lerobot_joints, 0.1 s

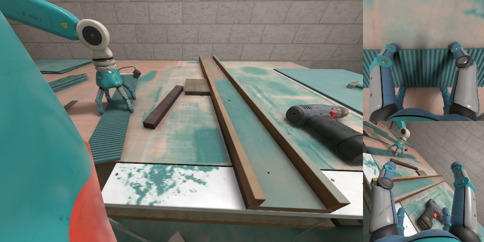R joints 22 50 -25 118 118 -41 40, 398 -112 215, 16 98 -10, 98 -17 -14, 126, tips 0 -73 123, 72 0 123, 0 72 123, -72 0 123. L joints -31 87 3 119 -104 66 -55, 237 522 11, 0 0 -100, 23 -97 0, 122, tips 0 70 123, 67 0 123, 0 -65 123, -64 0 124. Torso joints 497. Camera 134 63 244, 54 58 -61, 74 -68 0
{"right_j1.pos": 21.6, "right_j2.pos": 50.1, "right_j3.pos": -25.2, "right_j4.pos": 118.4, "right_j5.pos": 118.1, "right_j6.pos": -41.1, "right_j7.pos": 40.4, "right_grip.pos": 100, "right_thumb_x.pos": 0.0, "right_thumb_y.pos": -72.5, "right_thumb_z.pos": 123.2, "right_index_x.pos": 72.4, "right_index_y.pos": 0.0, "right_index_z.pos": 123.3, "right_middle_x.pos": 0.0, "right_middle_y.pos": 72.4, "right_middle_z.pos": 123.3, "right_ring_x.pos": -72.4, "right_ring_y.pos": 0.0, "right_ring_z.pos": 123.3, "left_j1.pos": -31.1, "left_j2.pos": 87.5, "left_j3.pos": 3.2, "left_j4.pos": 119.1, "left_j5.pos": -103.6, "left_j6.pos": 66.5, "left_j7.pos": -55.0, "left_grip.pos": 96, "left_thumb_x.pos": 0.0, "left_thumb_y.pos": 69.6, "left_thumb_z.pos": 123.3, "left_index_x.pos": 66.7, "left_index_y.pos": 0.0, "left_index_z.pos": 123.4, "left_middle_x.pos": 0.0, "left_middle_y.pos": -65.5, "left_middle_z.pos": 123.3, "left_ring_x.pos": -64.1, "left_ring_y.pos": 0.0, "left_ring_z.pos": 123.5, "t1.pos": 497.2}

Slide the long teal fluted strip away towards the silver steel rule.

{"right_j1.pos": 21.7, "right_j2.pos": 50.1, "right_j3.pos": -25.3, "right_j4.pos": 118.4, "right_j5.pos": 118.1, "right_j6.pos": -41.1, "right_j7.pos": 40.4, "right_grip.pos": 100, "right_thumb_x.pos": 0.0, "right_thumb_y.pos": -72.5, "right_thumb_z.pos": 123.2, "right_index_x.pos": 72.3, "right_index_y.pos": 0.0, "right_index_z.pos": 123.3, "right_middle_x.pos": 0.0, "right_middle_y.pos": 72.3, "right_middle_z.pos": 123.3, "right_ring_x.pos": -72.3, "right_ring_y.pos": 0.0, "right_ring_z.pos": 123.3, "left_j1.pos": -30.8, "left_j2.pos": 86.4, "left_j3.pos": 3.5, "left_j4.pos": 118.5, "left_j5.pos": -104.8, "left_j6.pos": 66.5, "left_j7.pos": -48.1, "left_grip.pos": 85, "left_thumb_x.pos": 2.0, "left_thumb_y.pos": 36.2, "left_thumb_z.pos": 126.2, "left_index_x.pos": -1.3, "left_index_y.pos": -5.0, "left_index_z.pos": 110.4, "left_middle_x.pos": 8.0, "left_middle_y.pos": 1.6, "left_middle_z.pos": 108.4, "left_ring_x.pos": -11.5, "left_ring_y.pos": -5.0, "left_ring_z.pos": 117.7, "t1.pos": 497.1}
